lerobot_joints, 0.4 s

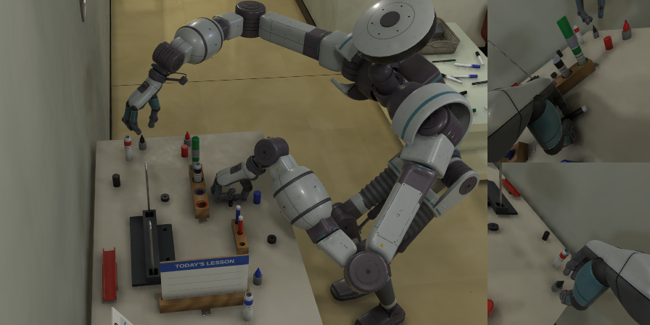R joints 124 67 -86 99 -106 58 -154, 819 -396 89, 1 0 -100, 99 17 1, 34, tips 22 31 153, 34 85 155, 9 85 154. L joints 83 28 -52 124 35 -94 44, 655 -23 -2, 1 -1 -100, -92 39 -1, 1, tips 24 -42 133, 27 -72 134, 8 -55 92. Torso joints 287. Base. Camera 1307 1384 1384, -35 -70 -62, -91 41 4
{"right_j1.pos": 123.9, "right_j2.pos": 67.4, "right_j3.pos": -85.7, "right_j4.pos": 99.5, "right_j5.pos": -105.8, "right_j6.pos": 58.4, "right_j7.pos": -153.7, "right_grip.pos": 28, "right_thumb_x.pos": 21.7, "right_thumb_y.pos": 30.7, "right_thumb_z.pos": 152.9, "right_index_x.pos": 34.2, "right_index_y.pos": 84.8, "right_index_z.pos": 154.8, "right_middle_x.pos": 9.4, "right_middle_y.pos": 84.9, "right_middle_z.pos": 154.2, "left_j1.pos": 82.6, "left_j2.pos": 28.5, "left_j3.pos": -52.0, "left_j4.pos": 124.3, "left_j5.pos": 34.5, "left_j6.pos": -94.2, "left_j7.pos": 43.9, "left_grip.pos": 1, "left_thumb_x.pos": 24.1, "left_thumb_y.pos": -41.7, "left_thumb_z.pos": 132.6, "left_index_x.pos": 27.1, "left_index_y.pos": -71.6, "left_index_z.pos": 134.3, "left_middle_x.pos": 8.5, "left_middle_y.pos": -54.5, "left_middle_z.pos": 92.0, "t1.pos": 287.4, "forward.pos": 0.0, "left.pos": 0.0, "turn_left.pos": 0.0}

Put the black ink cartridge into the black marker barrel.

{"right_j1.pos": 123.9, "right_j2.pos": 67.4, "right_j3.pos": -85.7, "right_j4.pos": 99.5, "right_j5.pos": -105.8, "right_j6.pos": 58.5, "right_j7.pos": -153.7, "right_grip.pos": 28, "right_thumb_x.pos": 21.8, "right_thumb_y.pos": 30.6, "right_thumb_z.pos": 152.8, "right_index_x.pos": 34.1, "right_index_y.pos": 84.9, "right_index_z.pos": 154.8, "right_middle_x.pos": 9.3, "right_middle_y.pos": 85.0, "right_middle_z.pos": 154.2, "left_j1.pos": 83.6, "left_j2.pos": 28.1, "left_j3.pos": -51.4, "left_j4.pos": 124.5, "left_j5.pos": 35.6, "left_j6.pos": -95.6, "left_j7.pos": 43.9, "left_grip.pos": 0, "left_thumb_x.pos": 24.1, "left_thumb_y.pos": -44.0, "left_thumb_z.pos": 131.3, "left_index_x.pos": 27.1, "left_index_y.pos": -68.5, "left_index_z.pos": 134.3, "left_middle_x.pos": 8.5, "left_middle_y.pos": -54.5, "left_middle_z.pos": 85.8, "t1.pos": 287.5, "forward.pos": -0.1, "left.pos": -0.1, "turn_left.pos": 0.0}
